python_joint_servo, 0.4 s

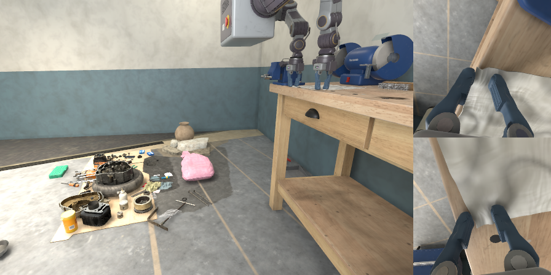R joints 128 -12 21 118 9 -10 -79, 315 -103 896, 0 0 -100, 99 16 0, 23. L joints 107 12 55 120 55 0 112, 286 90 896, 1 1 -100, 99 16 1, 19. Torso joints 529. Base. Camera -245 -980 969, 8 95 -30, 100 -9 -2
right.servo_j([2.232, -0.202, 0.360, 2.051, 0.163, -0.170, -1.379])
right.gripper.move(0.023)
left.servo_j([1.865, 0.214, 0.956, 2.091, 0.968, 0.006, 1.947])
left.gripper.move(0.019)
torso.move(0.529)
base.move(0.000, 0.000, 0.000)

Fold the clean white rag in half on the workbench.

right.servo_j([2.224, -0.203, 0.358, 2.047, 0.163, -0.169, -1.380])
right.gripper.move(0.000)
left.servo_j([1.859, 0.211, 0.954, 2.087, 0.966, 0.007, 1.945])
left.gripper.move(0.000)
